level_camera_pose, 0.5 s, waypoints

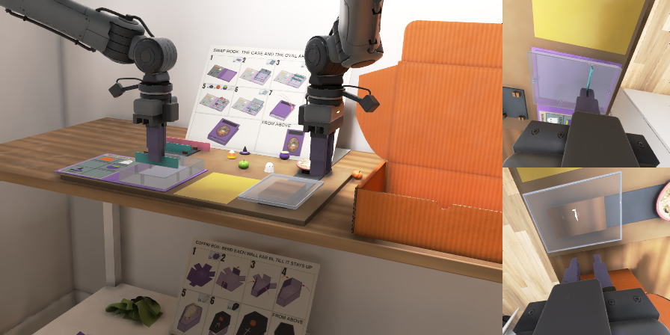R 142 289 1027, 0 100 0, 41 0 91, 28. L -190 309 1148, 0 100 0, -41 0 -91, 1. Base. Camera 376, 1 28 96, 100 -3 0
R536572507500600500541500591028 L453577537500600500459500409001 B500500500

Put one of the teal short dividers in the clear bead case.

L453580537500600500459500409000
